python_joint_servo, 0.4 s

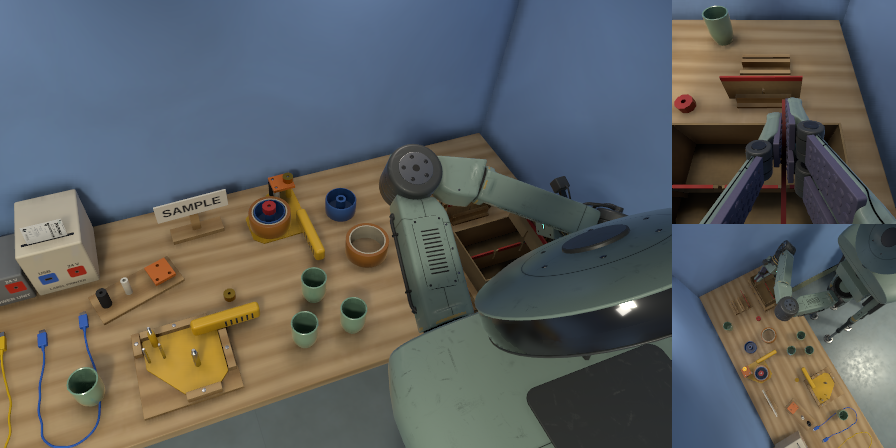R joints -1 113 86 128 113 110 -122, 569 -340 143, 79 -1 -61, -1 -100 0, 2. Torso joints 590. Base. Camera -33 351 1031, 60 -25 -76, -36 -93 3
arm.servo_j([-0.012, 1.970, 1.508, 2.237, 1.973, 1.911, -2.133])
arm.gripper.move(0.002)
torso.move(0.590)
base.move(0.000, 0.000, 0.000)

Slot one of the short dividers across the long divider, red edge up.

arm.servo_j([-0.028, 1.935, 1.512, 2.221, 1.959, 1.877, -2.114])
arm.gripper.move(0.000)
